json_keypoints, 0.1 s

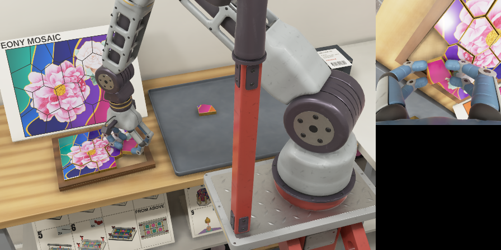R 603 357 31, 1 -4 -100, 66 75 -2, 30, tips 18 -26 130, 18 20 130, -18 29 130, -18 -30 130. Base. Camera -400 414 903, 76 -17 -63, -25 -97 -4
{"arm": {"points": [602.2, 361.4, 151.3, 586.4, 338.5, 31.9, 619.9, 376.0, 30.8], "thumb": [18.4, -26.5, 130.1], "index": [18.4, 19.8, 130.1], "middle": [-18.4, 29.5, 130.1], "ring": [-18.4, -29.5, 129.9]}, "base": [0.0, 0.0, 0.000]}

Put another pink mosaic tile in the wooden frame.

{"arm": {"points": [602.8, 362.3, 147.3, 592.0, 344.8, 27.7, 615.5, 371.2, 27.0], "thumb": [18.4, -23.2, 128.8], "index": [18.4, 16.3, 128.3], "middle": [-18.4, 24.6, 128.3], "ring": [-18.4, -26.3, 128.6]}}
